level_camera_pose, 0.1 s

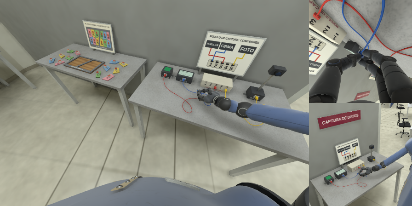R 381 646 659, -19 45 87, -80 45 -41, 0, tips 0 -9 176, 15 13 179, -15 4 176. Base. Camera 740, 0 77 64, 100 1 0
R595662415481545587420545459000t500500500i500500500m500500500 B500500500

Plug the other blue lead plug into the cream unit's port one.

R595662420498543590419552474000t500509496i500490496m500497499
